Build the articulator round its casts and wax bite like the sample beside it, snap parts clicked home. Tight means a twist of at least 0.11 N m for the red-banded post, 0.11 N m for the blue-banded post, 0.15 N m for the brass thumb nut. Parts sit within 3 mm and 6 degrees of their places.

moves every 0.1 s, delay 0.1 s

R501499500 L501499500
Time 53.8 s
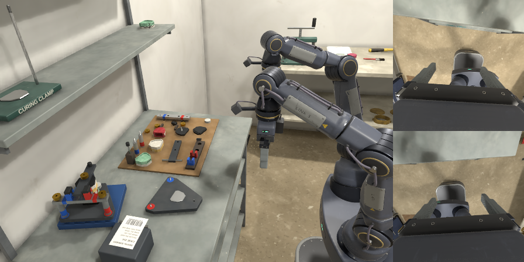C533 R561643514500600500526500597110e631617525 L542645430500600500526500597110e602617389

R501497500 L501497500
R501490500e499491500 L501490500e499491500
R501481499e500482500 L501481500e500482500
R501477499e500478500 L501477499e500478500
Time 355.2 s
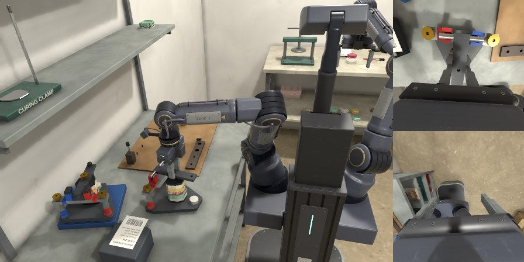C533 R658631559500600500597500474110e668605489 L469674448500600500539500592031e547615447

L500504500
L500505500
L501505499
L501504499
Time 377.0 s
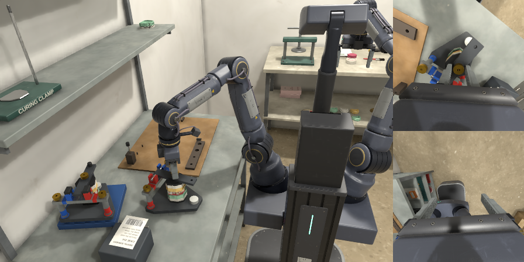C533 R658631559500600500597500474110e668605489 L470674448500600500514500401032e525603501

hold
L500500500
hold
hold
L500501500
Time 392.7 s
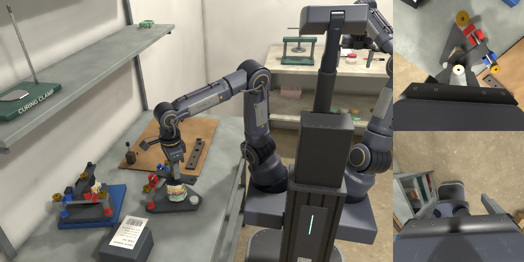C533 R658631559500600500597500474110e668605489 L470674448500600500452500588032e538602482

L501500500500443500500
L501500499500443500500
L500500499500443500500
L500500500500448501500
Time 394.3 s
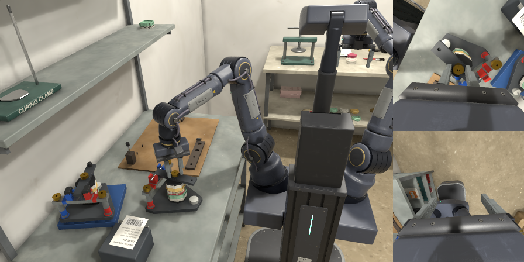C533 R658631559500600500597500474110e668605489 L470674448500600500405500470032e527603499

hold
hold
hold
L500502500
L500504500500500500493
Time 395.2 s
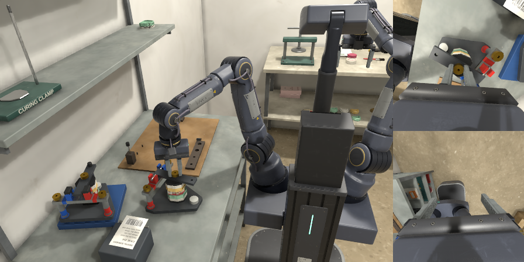C533 R658631559500600500597500474110e668605489 L470674448500600499400500503024e528602498

L500505500500556500500
L500505500500556500500
L501505500500556499500
L501505500500558499500
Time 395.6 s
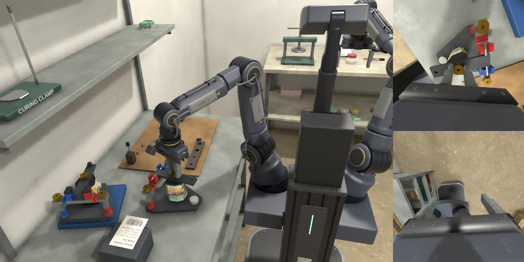C533 R658631559500600500597500474110e668605489 L470674448499600500434500575024e534601490

L501505500500558499500
L501505500500556499500
L501505500500556499500
L501505499500557499500
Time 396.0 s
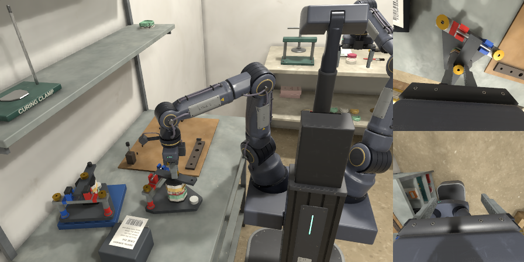C533 R658631559500600500597500474110e668605489 L470674448500600499512501599024e542603474

L501505499500557499500
L501505499500557500500
L501505499500556500500
L500505499500557499500
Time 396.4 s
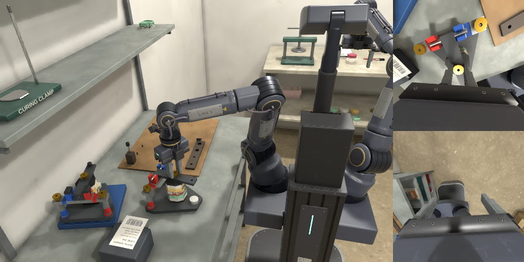C533 R658631559500600500597500474110e668605489 L470675448499600500582501558024e547609458

L500505499500556499500
L500505499500556500500
L500505499500556500500
L500505499500557499500
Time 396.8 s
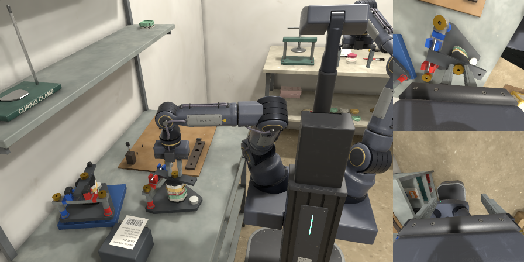C533 R658631559500600500597500474110e668605489 L470675448499600500598501480024e548618444

L500505499500558499500
L500505499500557500500
L500505499500556500500
L500505500500556500500
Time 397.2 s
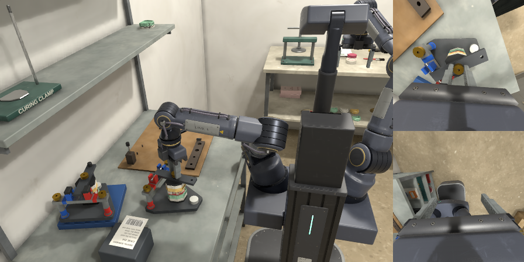C533 R658631559500600500597500474110e668605489 L470675448499600500550500413024e546628433

L500505500500544500500
L500505499500521499500
hold
hold
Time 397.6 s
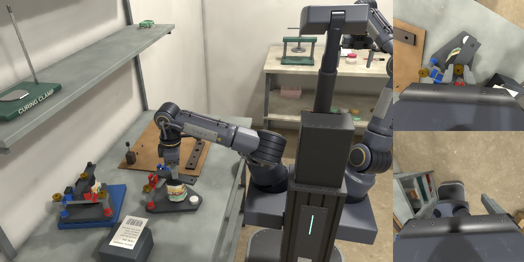C533 R658631559500600500597500474110e668605489 L470675448500600500502500400024e543636427

L500503500
L500501500500501500510
L500501500500501500508
hold
hold
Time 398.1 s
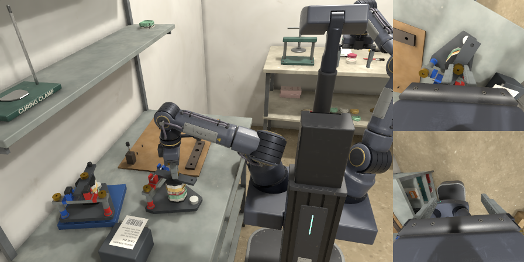C533 R658630559500600500597500474110e668605489 L470675448499600500501500400025e543636427

hold
hold
L500500500500496500500
L500500500500476500500
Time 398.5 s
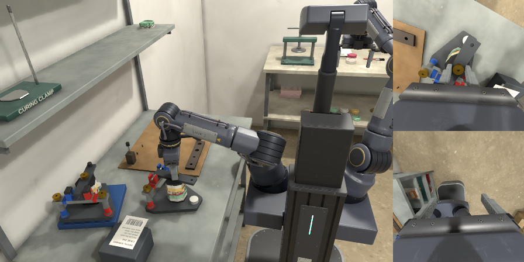C533 R658630559500600500597500474110e668605489 L470675448500600500502500400032e543636427

L500499500500455500500
L501499500500444500500
L500499500500443500500
L500499500500443500500
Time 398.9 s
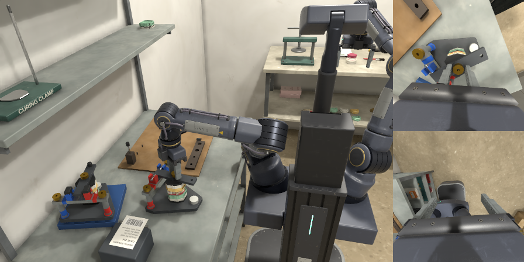C533 R658630559500600500597500474110e668605489 L470675448500600500563500422032e545629432

L500499500500442500500
L501499500500442500500
L500499500500442500500
L500500500500443500500
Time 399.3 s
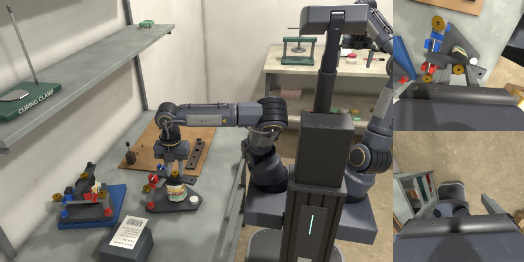C533 R658630559500600500597500474110e668605489 L470675448500600500600500497032e548618443

L500500500500444500500
L501500499500444500500
L501500499501443500500
L500500500501443500500
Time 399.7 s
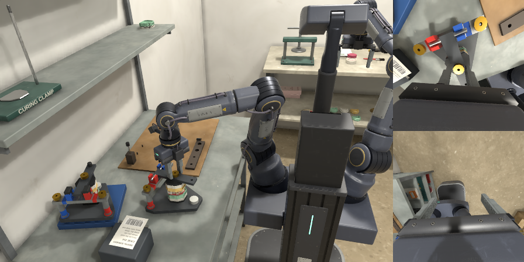C533 R658631559500600500597500474110e668605489 L470675448500600500568500573032e547609458

L500499500500443500500
L500499500500444500500
L500500500500443500500
L500500500500442500500
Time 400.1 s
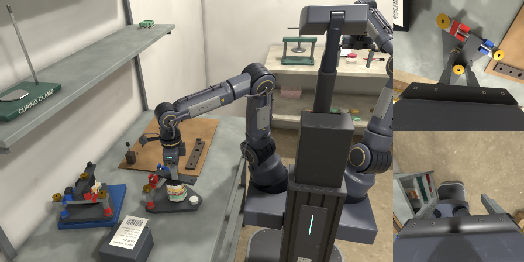C533 R658631559500600500597500474110e668605489 L470675448500600500489500599032e542603474

L500500500500443500500
L501500499500444500500
L501499499500443500500
L501499500500443500500
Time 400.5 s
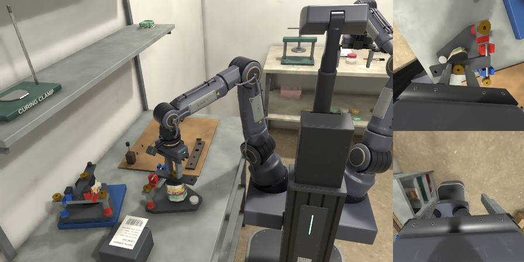C533 R658631559500600500597500474110e668605489 L470675448500600500418500557032e534601490

L500500500500446500500
L500500500501466500500
hold
hold
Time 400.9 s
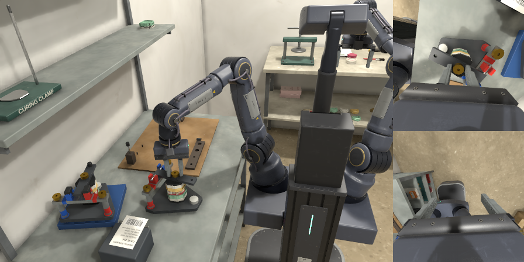C533 R658631559500600500597500474110e668605489 L470675448500600500400500498032e527603499

hold
L500500499500500500480
hold
hold
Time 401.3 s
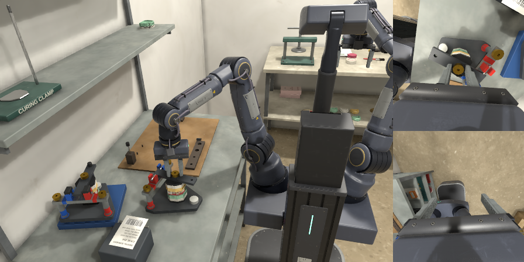C533 R658631559500600500597500474110e668605489 L470675448500600500400500498032e527603499

hold
hold
hold
L501501499
L501504499
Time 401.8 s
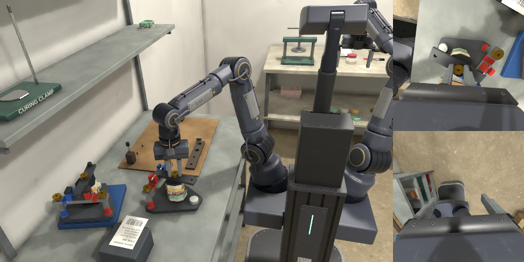C533 R658631559500600500597500474110e668605489 L470675448500600500400500498024e527603499

L501505500500514500500
L501505500499537500500
L500505500499554500500
L500505499500558499500
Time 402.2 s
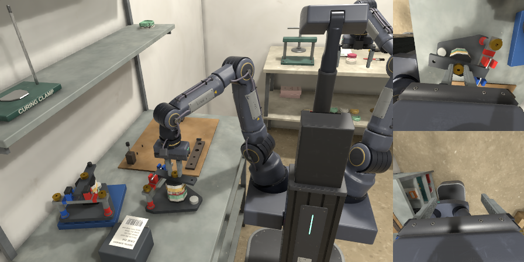C533 R658631559500600500597500474110e668605489 L470675448499600500406499533024e529602497

L500505499500559499500
L501505500500560500500
L501505500500560500500
L501505500500560500500
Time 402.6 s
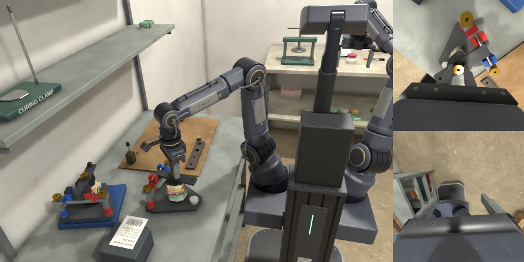C533 R658631559500600500597500474110e668605489 L470675448499600500466500594024e537601485

L500505500500560499500
L500505500500561499500
L500505500500561500500
L501505500500561500500
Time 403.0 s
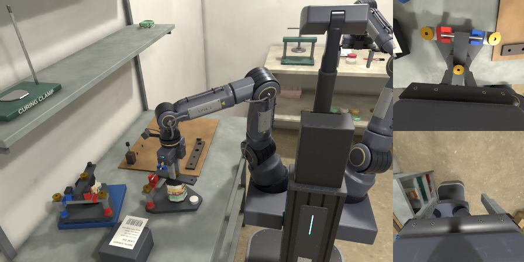C533 R658631559500600500597500474110e668605489 L470675448500600500551500586024e544605468

L500505500500560500500
L500505499500560500500
L500505499500561500500
L500505500500561500500
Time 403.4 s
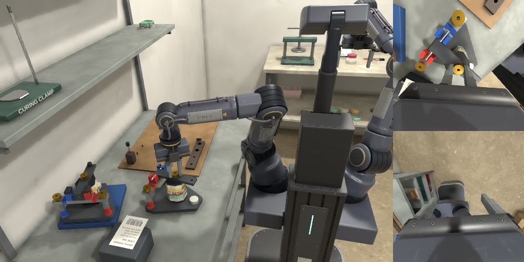C533 R658631559500600500597500474110e668605489 L470675448500600500599500515024e548612451

L500505500500550500500
L500505500500535500500
L500505500500524500500
L500505500500519499500
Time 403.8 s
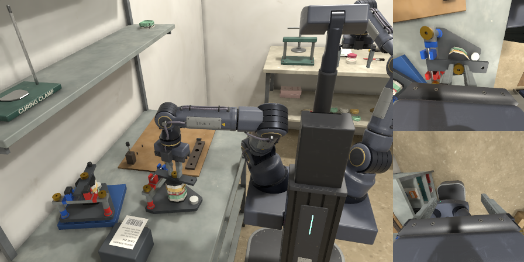C533 R658631559500600500597500474110e668605489 L470675448499600500588501453024e547621440

L500505499500519499500
L501505499500519500500
L501505500500519500500
L500505500500519500500
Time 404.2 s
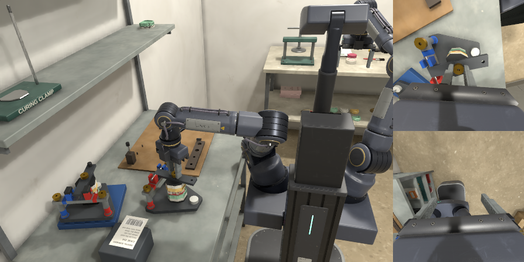C533 R658631559500600500597500474110e668605489 L470675448499600500572501431024e547624436

L500505500500515499500
hold
L500505499500503500500
hold
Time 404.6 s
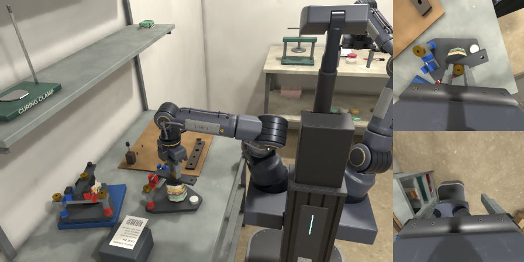C533 R658631559500600500597500474110e668605489 L470675448500600500560500420024e546627434

hold
L500503500
L500501500500500500510
hold
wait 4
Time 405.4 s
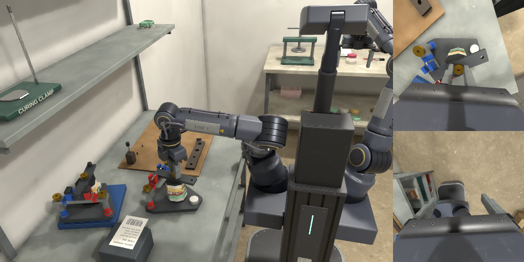C533 R658630559500600500597500474110e668605489 L470675448500600500560500420024e546627434

hold
L501500500
hold
hold
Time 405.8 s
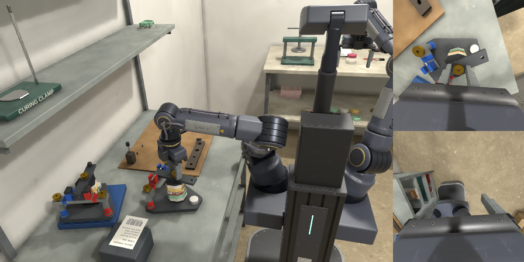C533 R658630559500600500597500474110e668605489 L470675448499600500560500420034e546627434

hold
L500488504500499500500
L499479511500497500500
L498482527500492500500
L497492544500488499506
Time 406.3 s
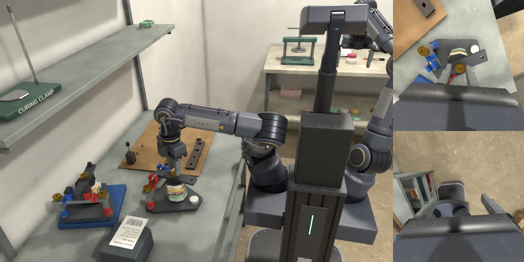C533 R658630559500600500597500474110e668605489 L470670450499600500562500421034e546625436

L496499555500484499500
L496502559500481500500
L497504560500478500500
L496505561500476500500
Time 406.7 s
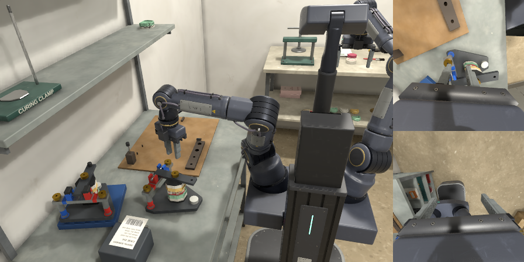C533 R658631559500600500597500474110e668605489 L467669472500600500578500437035e541616446

L496506561501474500500
L496507560501473501500
L496508560500472501500
L496509561500471500500
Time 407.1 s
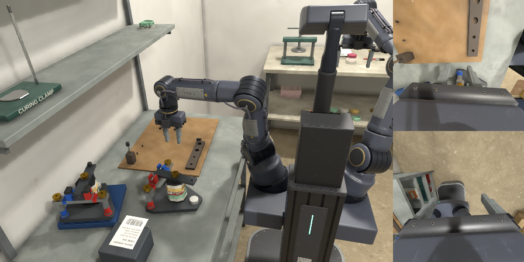C533 R658631559500600500597500474110e668605489 L465672498500600500596500470040e534607463

L496509559501471500500
L496509559501471500500
L496509559501472500500
L496510560501472501500
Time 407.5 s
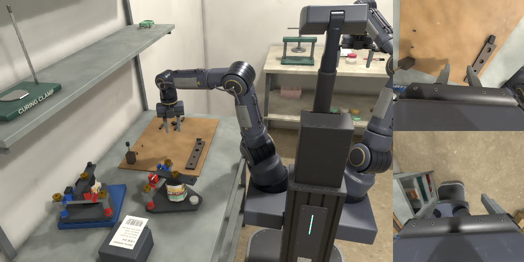C533 R658631559500600500597500474110e668605489 L462676524500600499599500514040e527603484

L496511560501473501500
L496512559501474500500
L496512558501476500500
L496513558500477500500
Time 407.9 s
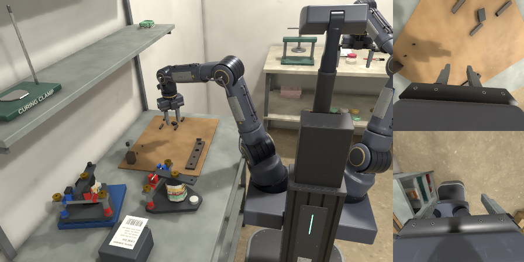C533 R658631559500600500597500474110e668605489 L460681551500600500586500551040e521605505

L497515555500481500500
L497516549501484501500
L497516536501488501500
L498516526501492500500
